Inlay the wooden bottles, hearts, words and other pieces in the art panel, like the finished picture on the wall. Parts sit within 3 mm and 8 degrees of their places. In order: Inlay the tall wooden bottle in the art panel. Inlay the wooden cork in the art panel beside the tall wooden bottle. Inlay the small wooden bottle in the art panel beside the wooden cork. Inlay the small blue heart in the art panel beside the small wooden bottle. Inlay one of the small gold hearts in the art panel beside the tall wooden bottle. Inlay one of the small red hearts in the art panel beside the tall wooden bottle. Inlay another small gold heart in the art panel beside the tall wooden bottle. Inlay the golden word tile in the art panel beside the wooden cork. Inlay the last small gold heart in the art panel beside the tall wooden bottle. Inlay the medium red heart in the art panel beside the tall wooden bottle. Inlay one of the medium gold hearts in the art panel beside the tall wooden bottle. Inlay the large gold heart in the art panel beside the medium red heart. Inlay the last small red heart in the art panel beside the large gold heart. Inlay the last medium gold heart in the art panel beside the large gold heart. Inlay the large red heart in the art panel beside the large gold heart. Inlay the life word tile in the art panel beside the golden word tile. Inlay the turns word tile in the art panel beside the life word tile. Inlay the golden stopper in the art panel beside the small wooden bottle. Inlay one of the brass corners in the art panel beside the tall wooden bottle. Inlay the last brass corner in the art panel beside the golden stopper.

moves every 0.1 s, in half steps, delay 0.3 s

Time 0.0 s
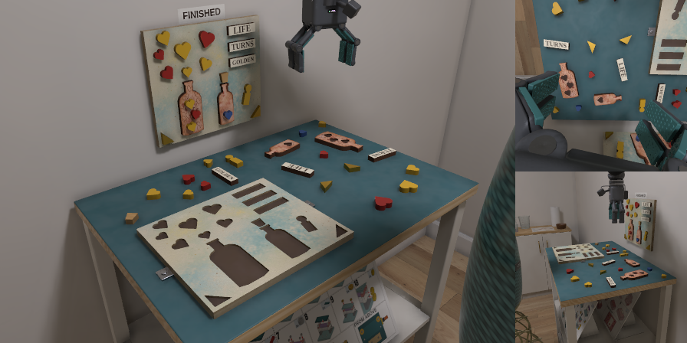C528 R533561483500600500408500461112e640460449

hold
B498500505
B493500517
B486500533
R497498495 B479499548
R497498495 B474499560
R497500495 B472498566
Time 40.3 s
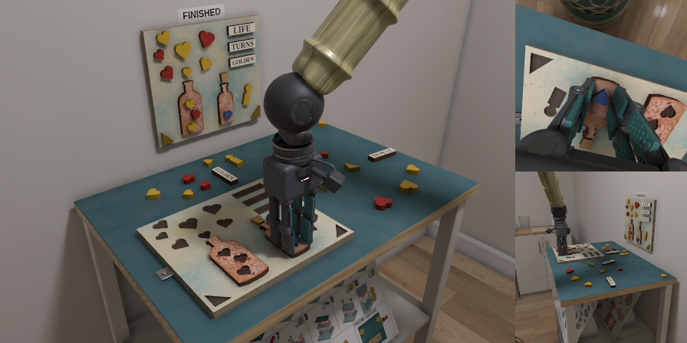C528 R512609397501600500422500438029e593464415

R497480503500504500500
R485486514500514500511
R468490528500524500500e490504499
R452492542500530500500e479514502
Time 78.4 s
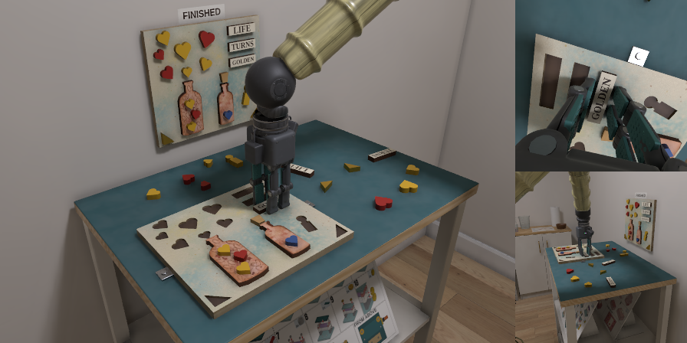C528 R504611429500600500563500422030e600488461

R500478500
R497472503500504500500
R493470508500510500514
R482474526499522502500
R470480543497538503500
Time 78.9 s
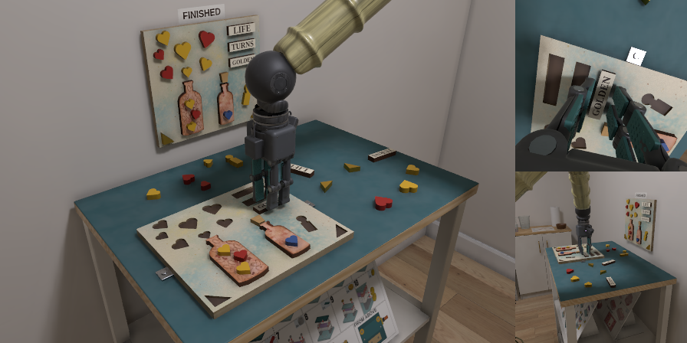C528 R504608429500600500562500422030e601487461

R456488560497556503500e489502495
R448494572499570504500e479502487
R445498575500576506500e472500481
R445498575502576507500e468500475
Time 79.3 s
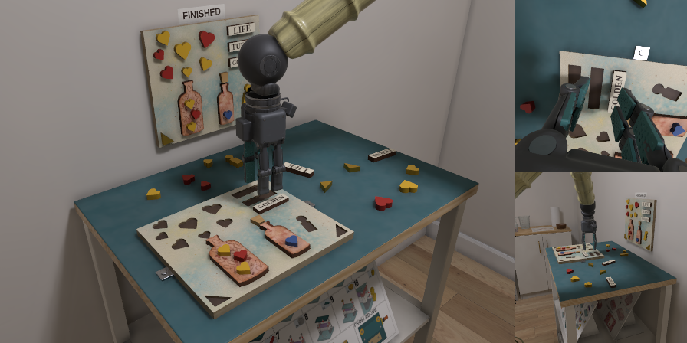C528 R498603439498600499537499407044e601486460

R445498577502578507500
R445500577503578505500
R445502577503576505500
R446504573505572506500e448516471
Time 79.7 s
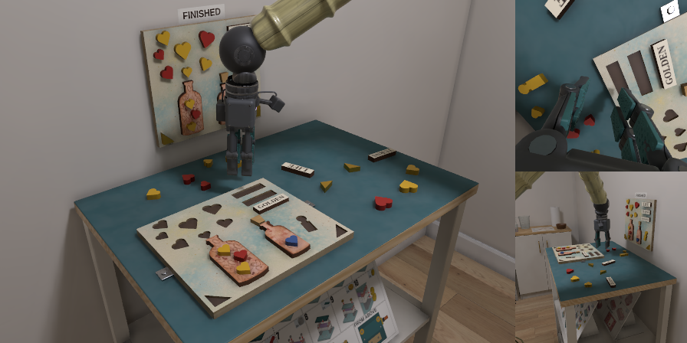C528 R487602453495600500487500401044e597486457

R453508565505562506500e453520477
R463514551505548504500e458522481
R477520533503530503500e469518486
R490524514502514501500e481514494
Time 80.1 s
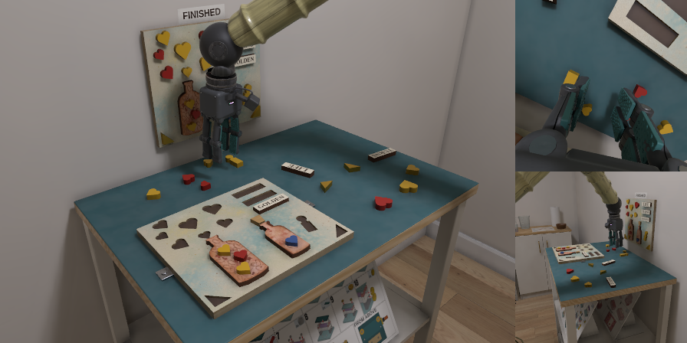C528 R475603470493600505436500423044e586489450

R497520503502504501500
R500512500
hold
R500502500
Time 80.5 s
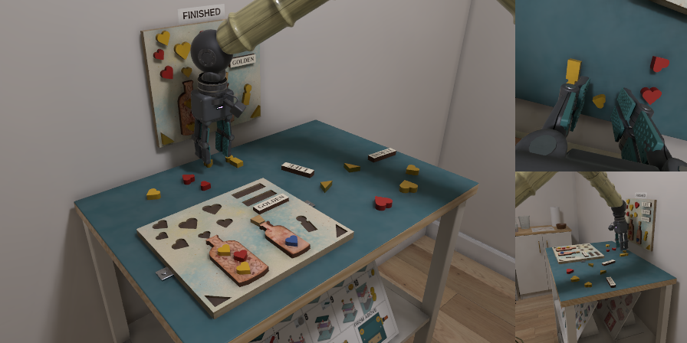C528 R471607476494599508422500438044e579493448

hold
R500500500
R500500500500500500492
R497510501500502500500
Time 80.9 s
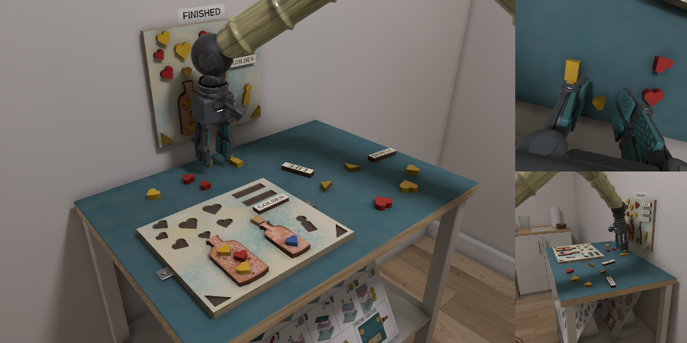C528 R471609476493599508422500437044e578494448

R495520503
R497522501
R500518500
R500510500
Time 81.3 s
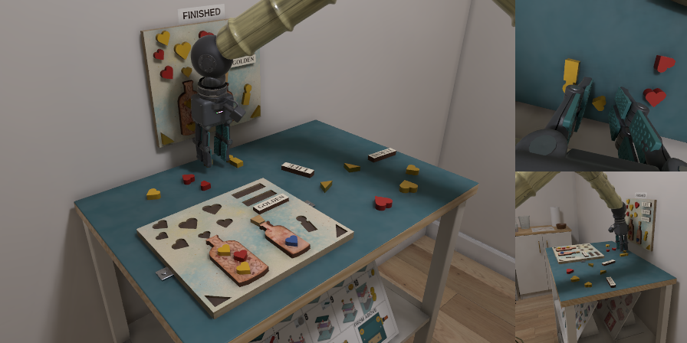C528 R471610477493599508422500438036e578495448

R498504499
hold
R501500498500500500480
hold
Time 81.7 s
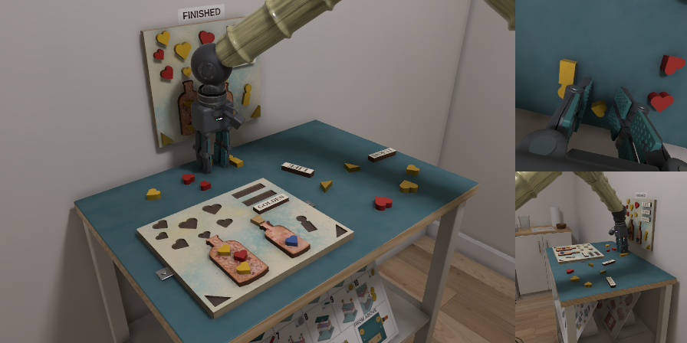C528 R470613477493599508421500438036e576497449

hold
hold
hold
R501498496
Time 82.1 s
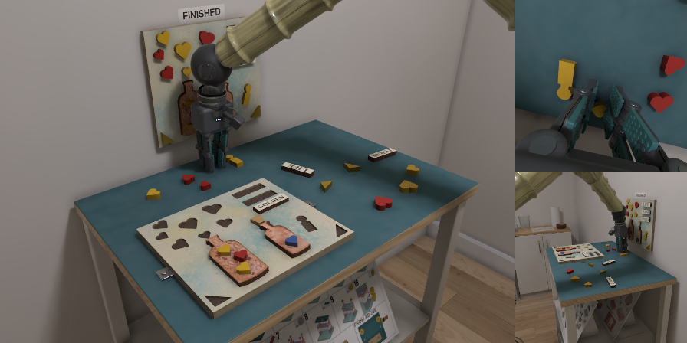C528 R470614477493599508421500438021e576497449

R505498491
R507498483
R512498474
R514498467
R515498465
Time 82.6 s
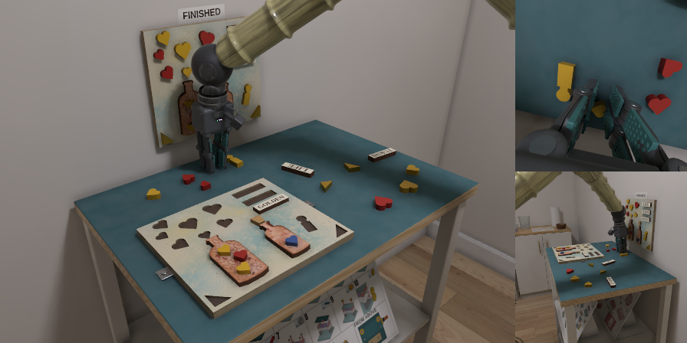C528 R471613476493599508421500438020e576496448

R514500469
R512502476
R507502485
R504500493500500500514
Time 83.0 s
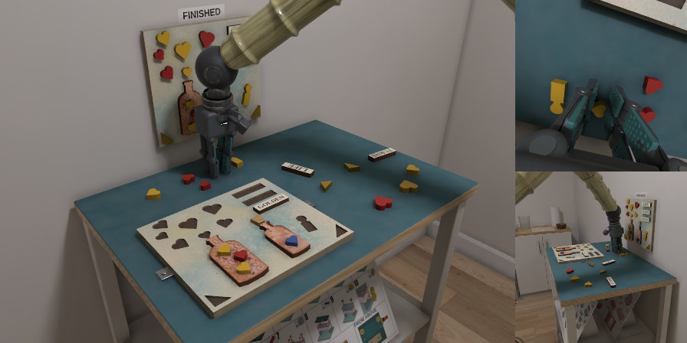C528 R474613469493599509421500438020e577492445

hold
hold
hold
hold
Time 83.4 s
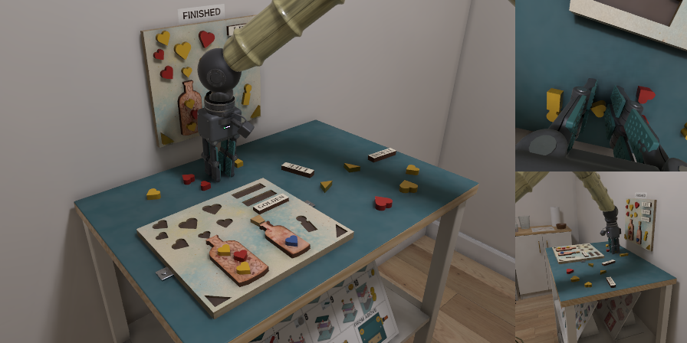C528 R475614466493599509421500438032e578490443

hold
R501490498
R498478499
R496466499500496500500e513494506
R494464500498490499510
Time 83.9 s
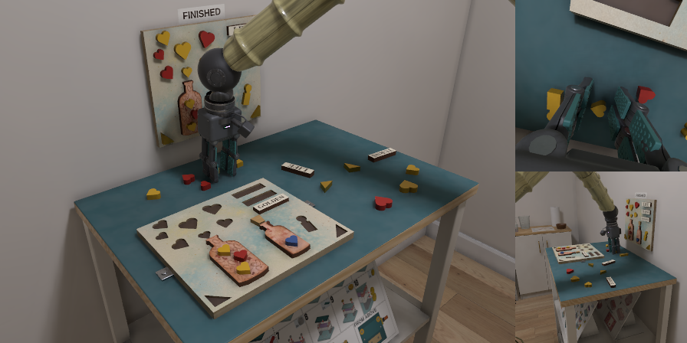C528 R475613466493599509421500438035e578490443

R493470502498478499500
R492476500499462497500
R492484500499444496500
R491492501497430495500
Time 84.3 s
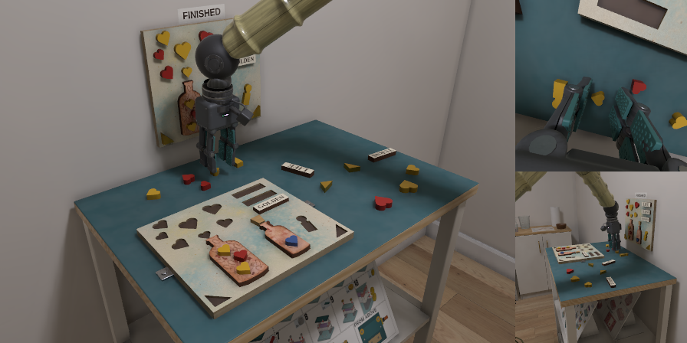C528 R474606466493599508425500434044e581488444

R493498502497424495500e515540559
R492500500497422495500
R492500500497424495500
R492500500499424496500
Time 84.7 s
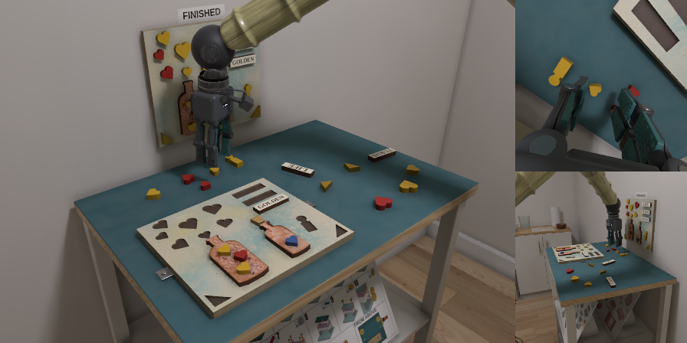C528 R473603466494600503462500407045e584492452

R492502500502424494500
R493502502502426494500e496538528
R492506500501438496500
R494512500501452498500
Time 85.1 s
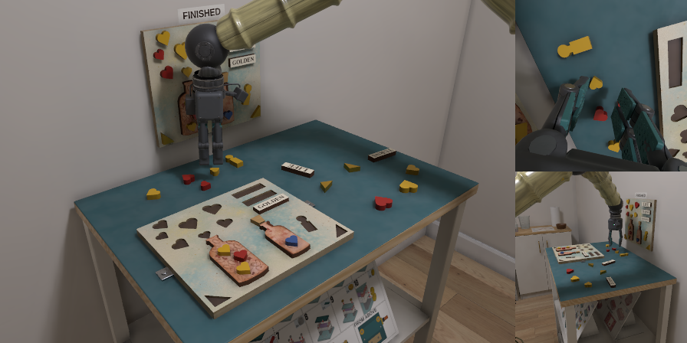C528 R471603466497600499521500402045e585501461

R492514500501470498500
R492518500501486498500
R496516501
R498512499
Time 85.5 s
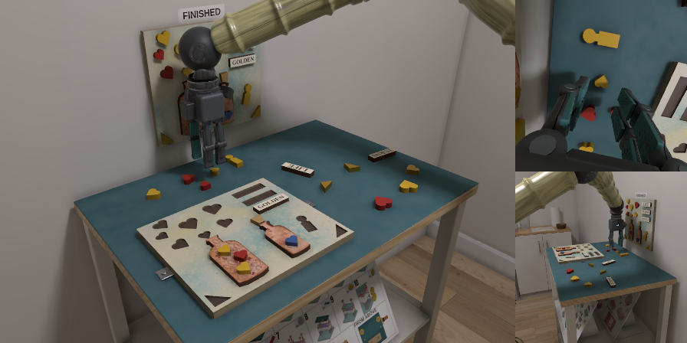C528 R469605466500600499560500420045e584508466

hold
R501502498
hold
hold
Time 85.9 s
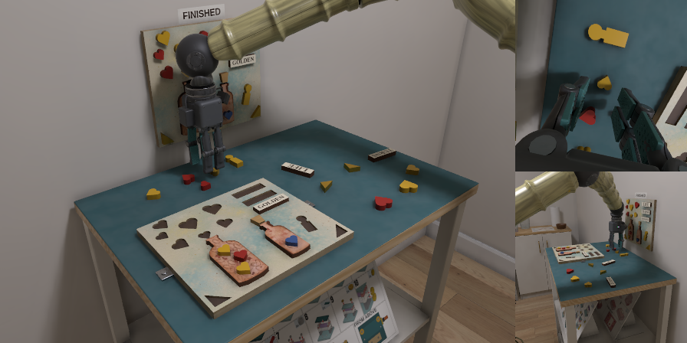C528 R468608466500600499562499422045e582510466

R500510500500500500489
R500522500
R500524500
R500516500
R501508498
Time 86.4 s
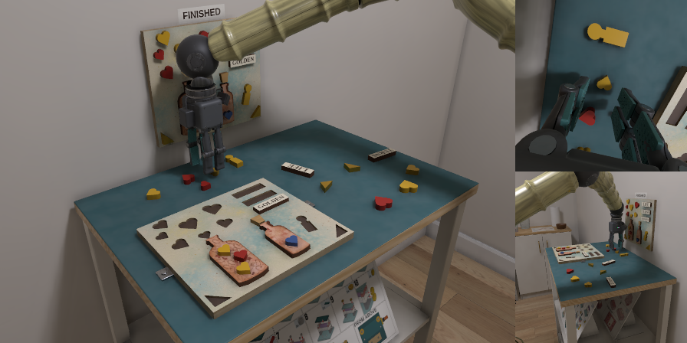C528 R468609466500600499562499422044e581511466

R500504500502500501482
hold
hold
hold
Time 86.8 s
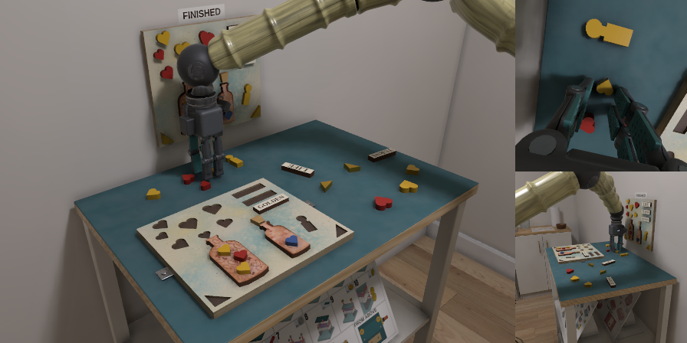C528 R468613466500600499562499422030e580512466

R502498501
R503488499
R501478498
R499466496500504500500e508490500
R500460487498510499500
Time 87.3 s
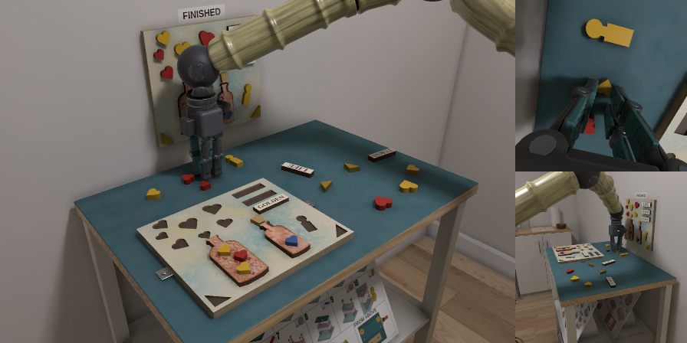C528 R468613467500600500562500422022e581511466

R501464469498524499500
R503472444500538500500
R503482423502556501500
R504488411500570500500
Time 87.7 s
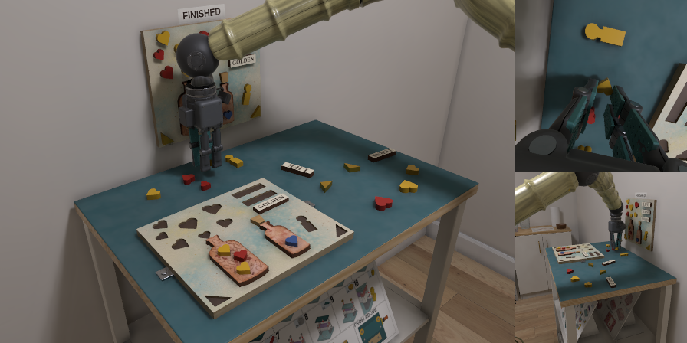C528 R468607466500600500560500420022e582509466

R506494406500574500500e483448432
R504498405500576500500e483452426
R504498405500576500500e481454419
R506498406498576499500
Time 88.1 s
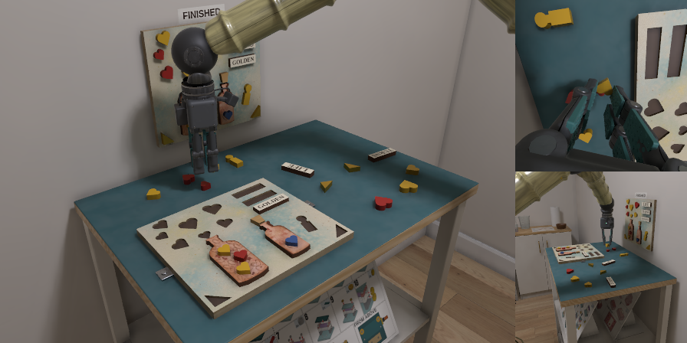C528 R469602450500600500523500403022e580498455

R506500406498576499500
R506504408500574500500
R504506420500562500500
R503508436498546499500
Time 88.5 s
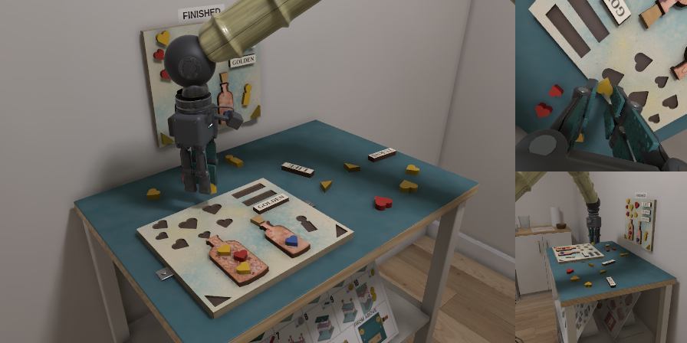C528 R470602429500600500465500406022e576487437

R501514463498528499500
R501518484500514500500
R500514494
R501510498
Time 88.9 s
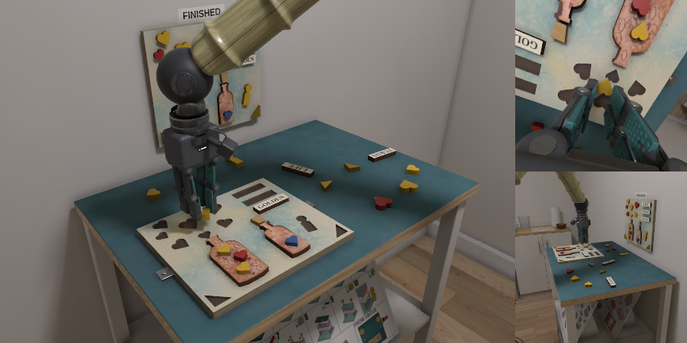C528 R471604410500600500425500434022e571481416

R502506501
hold
hold
hold
